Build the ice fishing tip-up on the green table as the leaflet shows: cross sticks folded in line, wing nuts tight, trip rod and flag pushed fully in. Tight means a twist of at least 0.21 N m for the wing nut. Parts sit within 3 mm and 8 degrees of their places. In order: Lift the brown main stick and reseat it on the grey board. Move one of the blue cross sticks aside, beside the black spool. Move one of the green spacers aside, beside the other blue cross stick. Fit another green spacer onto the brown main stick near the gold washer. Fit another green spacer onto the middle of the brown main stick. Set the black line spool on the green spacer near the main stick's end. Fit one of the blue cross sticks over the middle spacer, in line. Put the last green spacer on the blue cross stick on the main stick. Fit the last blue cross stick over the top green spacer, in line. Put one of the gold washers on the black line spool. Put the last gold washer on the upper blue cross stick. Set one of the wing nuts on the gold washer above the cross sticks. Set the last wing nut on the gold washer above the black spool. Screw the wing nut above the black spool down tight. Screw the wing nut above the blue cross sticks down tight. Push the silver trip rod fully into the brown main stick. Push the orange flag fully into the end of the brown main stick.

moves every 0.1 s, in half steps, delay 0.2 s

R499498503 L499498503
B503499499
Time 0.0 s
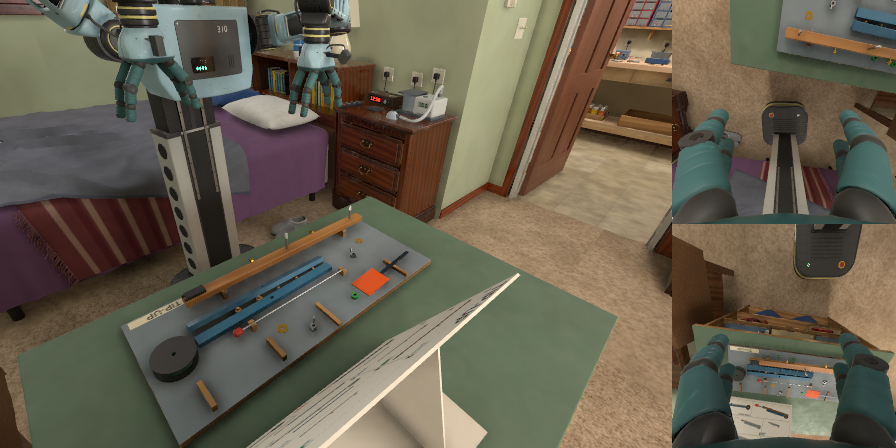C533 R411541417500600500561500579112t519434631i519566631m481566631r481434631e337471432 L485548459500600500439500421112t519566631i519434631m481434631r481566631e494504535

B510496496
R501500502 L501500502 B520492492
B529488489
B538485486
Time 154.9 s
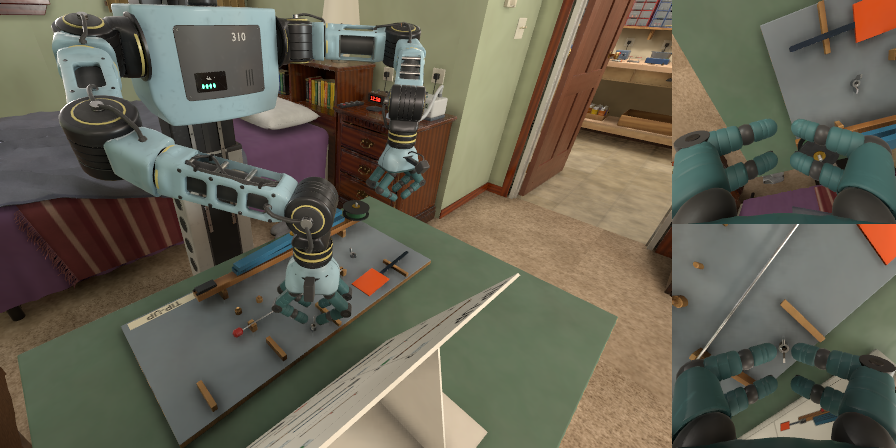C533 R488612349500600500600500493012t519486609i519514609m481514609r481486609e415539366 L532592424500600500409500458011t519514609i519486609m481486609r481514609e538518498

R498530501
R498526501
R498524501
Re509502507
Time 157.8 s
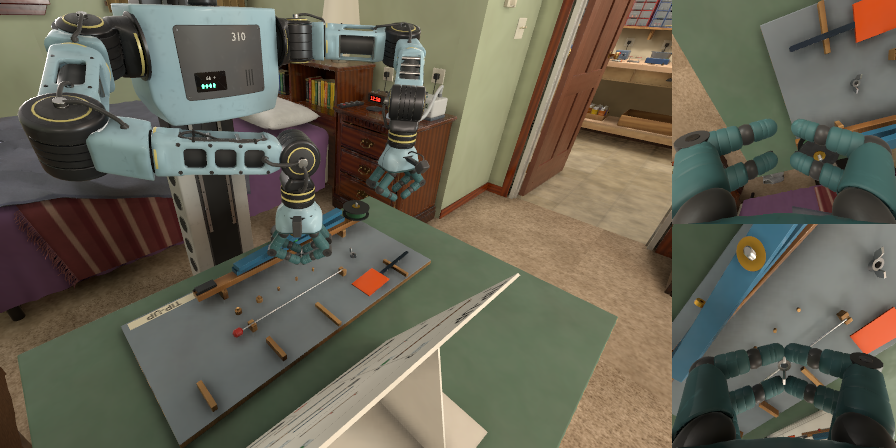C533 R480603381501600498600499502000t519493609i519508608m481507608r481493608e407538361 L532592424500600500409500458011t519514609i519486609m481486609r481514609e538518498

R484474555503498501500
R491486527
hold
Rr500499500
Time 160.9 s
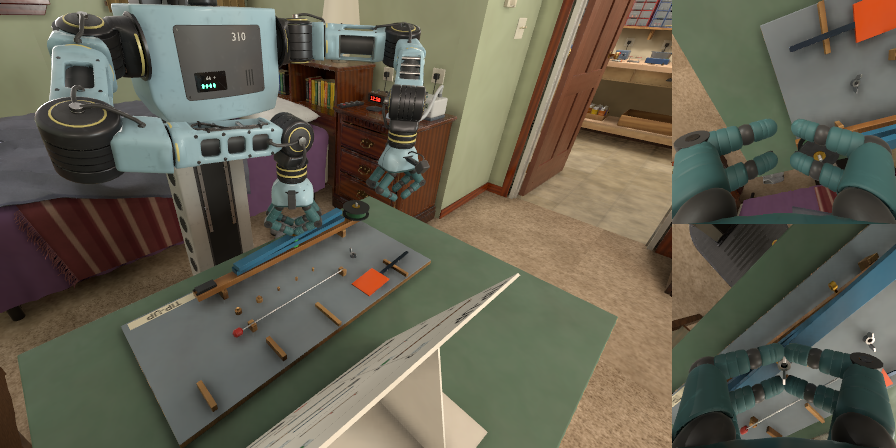C533 R475603401499600501600501507000t519493609i519508608m481507608r481493608e409539363 L532592424500600500409500458011t519514609i519486609m481486609r481514609e538518498

R498498501i500499499
Rt500500501i500500501m500500501r500500501
R498496501t500498500i500502500m500502500r500498500
R498494501t500495500i500504500m500505500r500495500
R498488501t500493500i500507500m500507500r500493500
R498480501t500494500i500505500
R498472501t500497500
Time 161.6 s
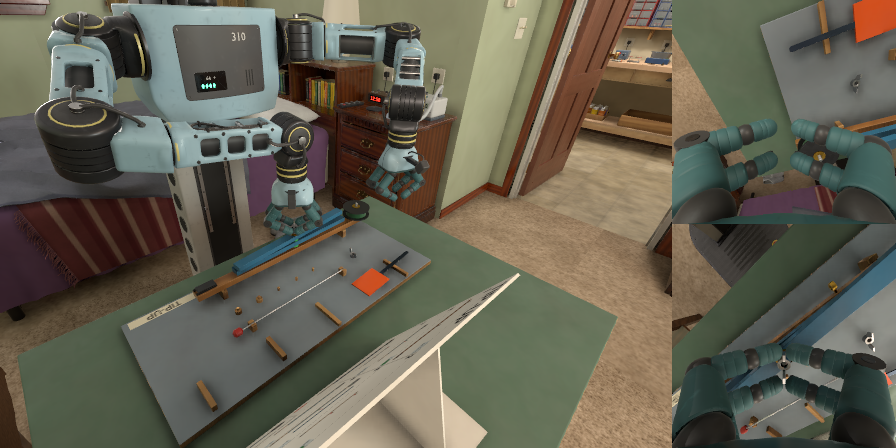C533 R475602401499600501600501507004t519490609i519510609m481510608r481490608e409539363 L532592424500600500409500458011t519514609i519486609m481486609r481514609e538518498

R498472501
R498478501
hold
hold
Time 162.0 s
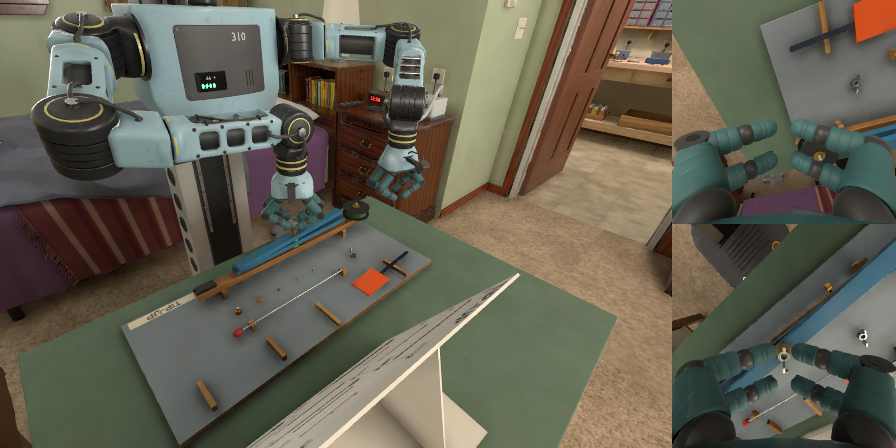C533 R475598401499600501600501507013t519486609i519514609m481514609r481486609e409538362 L532592424500600500409500458011t519514609i519486609m481486609r481514609e538518498

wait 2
Rt500498503i500502503m500502503r500498503
Rt500488514i500512514m500512514r500488514
Rt500471521i500531522m500531522r500469522
Rt500459518i500544519m500544519r500456519
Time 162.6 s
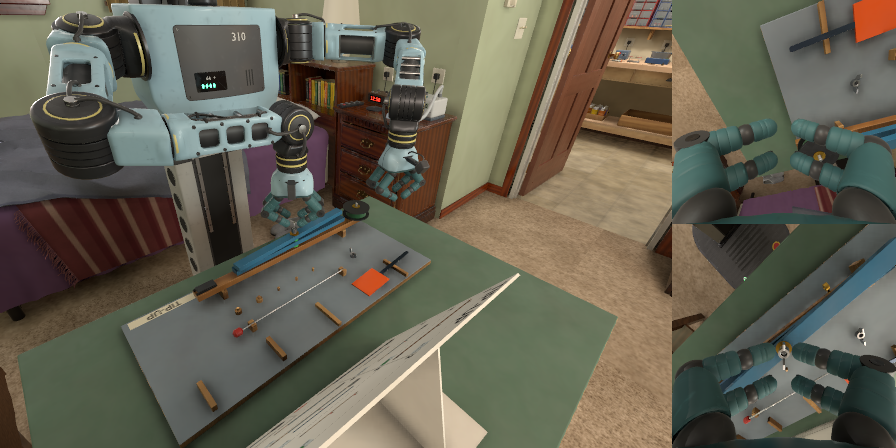C533 R475597401499600501600501507015t519484611i519515610m481516610r481484610e409537362 L532592424500600500409500458011t519514609i519486609m481486609r481514609e538518498

Rt500462508i500539510m500539510r500461510
Ri500523502m500523502r500477502
Rt500490499i500512499m500512499r500488499
hold
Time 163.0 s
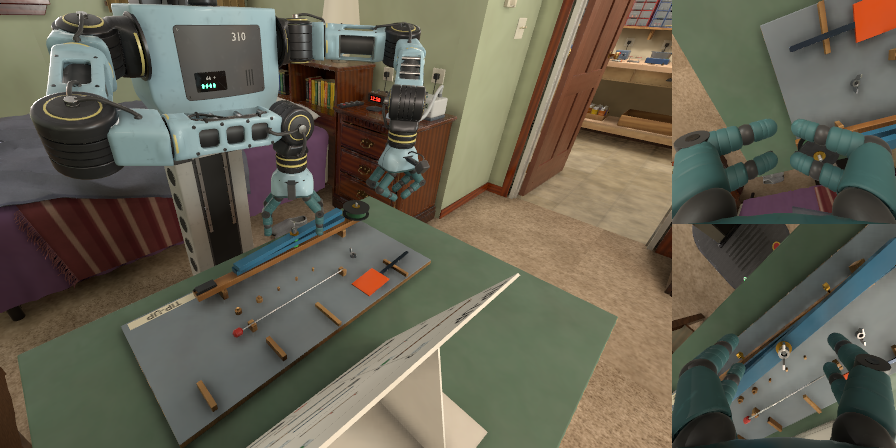C533 R475597401499600501600501507107t519437632i519561632m481561632r481439632e409537362 L532592424500600500409500458011t519514609i519486609m481486609r481514609e538518498

hold
R489482493500488500500t500512500i500489500m500489500r500511500
R478466483500472500500t500512500
R458456462501440497500t500511499i500489499m500489499r500511499
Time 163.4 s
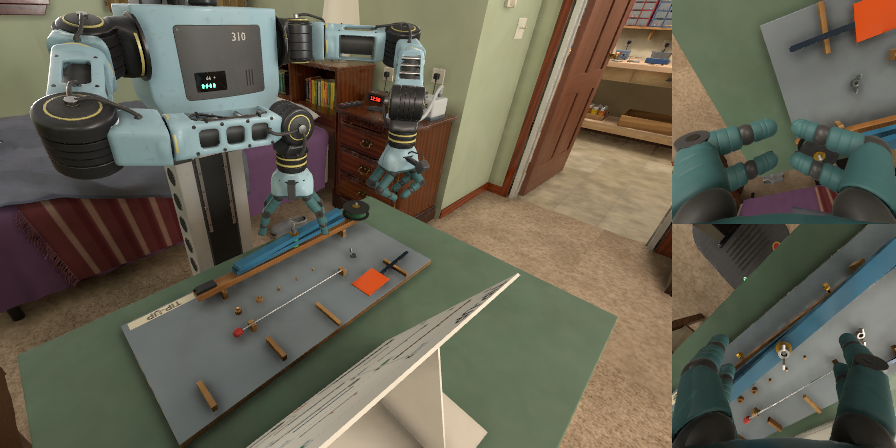C533 R475597401499600501600501508112t519435631i519566631m481566631r481434631e409537362 L532592424500600500409500458011t519514609i519486609m481486609r481514609e538518498

R439458446501412497500t500510499i500491499m500491499r500510499
R424468435499390498500t500511500i500490500m500490500r500510500
R419478428499382498500t500513500i500488500m500488500r500512500e407466473
R417488427500378500500t500513500i500488500m500488500r500512500e402466479
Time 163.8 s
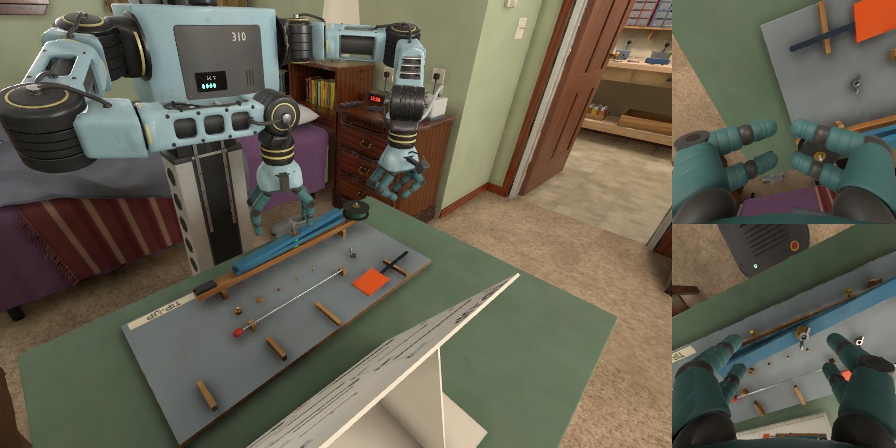C533 R469591394500600502591499542084t519451631i519551631m481551631r481449631e403534359 L532593424500600500409500458011t519514609i519486609m481486609r481514609e538518498

R417496427498378501500t500512500i500489500m500489500r500511500
R417504427498376501500t500512500i500489500m500489500r500511500
R417510429498376501500t500505500i500488500m500488500r500512500
R417518429498376501500t500505500i500489500m500489500r500510500
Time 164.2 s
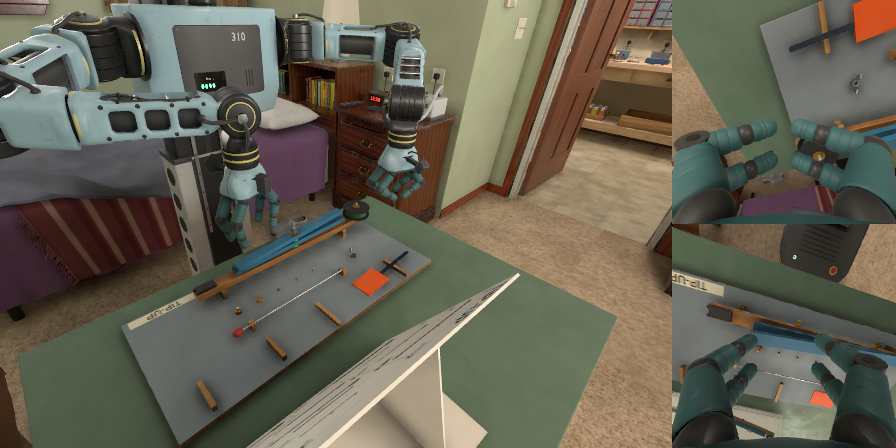C533 R455589382500600501543499590056t519466631i519538631m481538631r481462631e386528355 L532592424500600500409500458011t519514609i519486609m481486609r481514609e538518498

R419526428498378501500t500503500i500495500m500495500r500505500
R422542429498382501500i500496499m500496499r500504499
R427554436498390501500t500511498i500485496m500485496r500515496
R443562451498416501500t500504499i500493498m500493498r500507498
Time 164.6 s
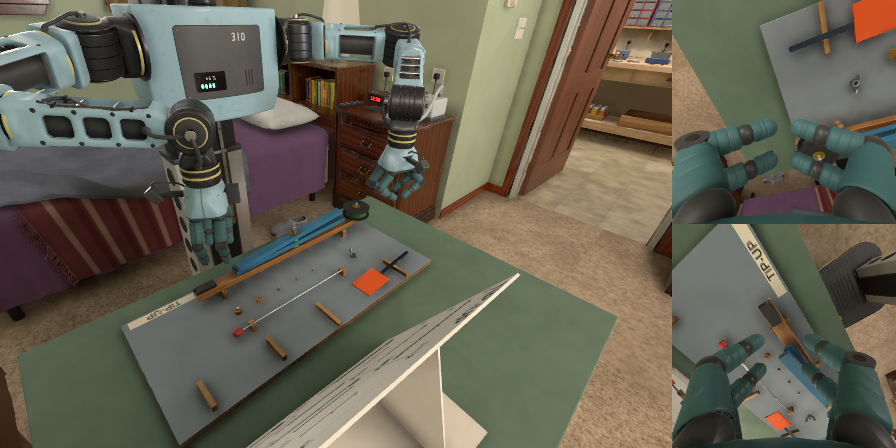C533 R442592370500600501474499597039t519473631i519528631m481528631r481472631e369526356 L532592424500600500409500458011t519514609i519486609m481486609r481514609e538518498

R463558471498446501500t500499501i500501501m500501501r500499501
R482542487498474501500t500495501
hold
hold
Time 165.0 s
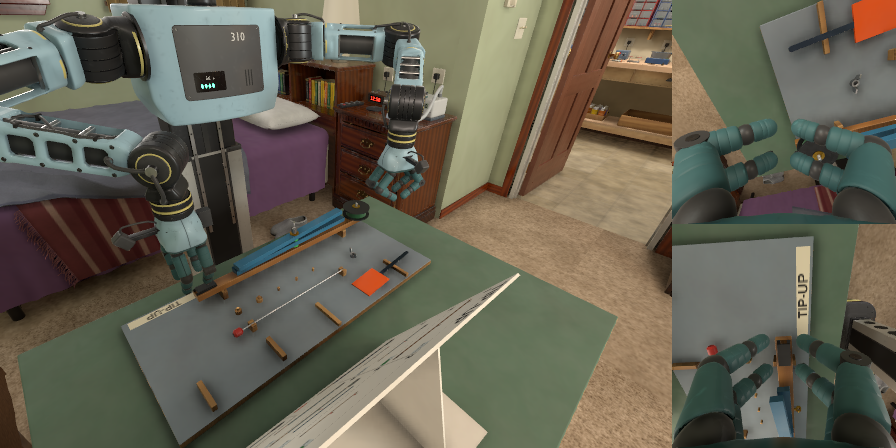C533 R433602362500600501434499575030t519476631i519522630m481522630r481478630e360527358 L532592424500600500409501458011t519514609i519486609m481486609r481514609e538518498

hold
hold
R498498501
hold
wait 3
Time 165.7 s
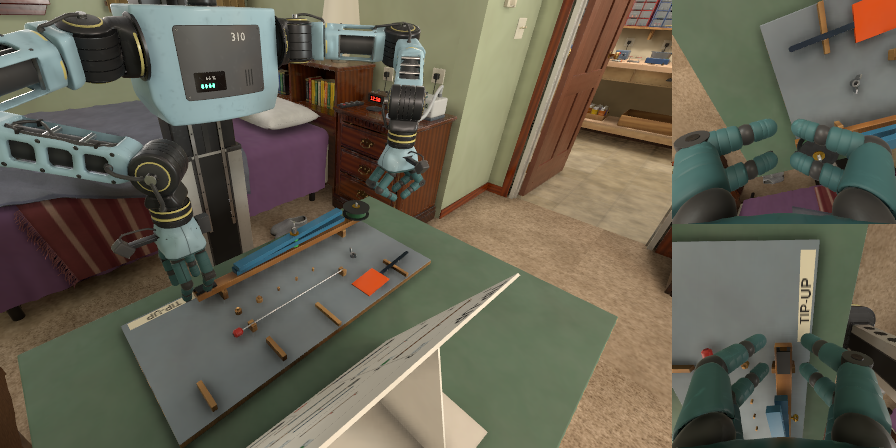C533 R433604362500600500432500574035t519474631i519525631m481525631r481475631e359528359 L532592424500600500409501458011t519514609i519486609m481486609r481514609e538518498

hold
R501512502
R501522502e509502496
R501530502501500497500
R501528502
R501526502
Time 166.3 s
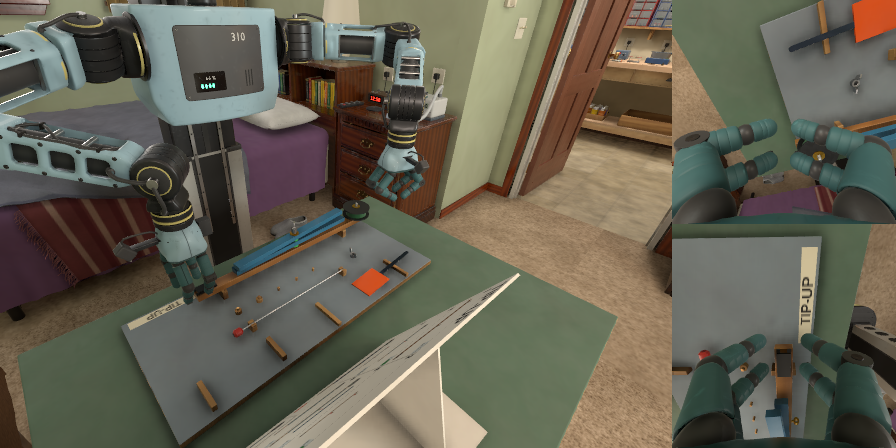C533 R433606362500600500432500574035t519474631i519525631m481525631r481475631e360528358 L532592424500600500409501458011t519514609i519486609m481486609r481514609e538518498

R499522503
R499516503
hold
hold
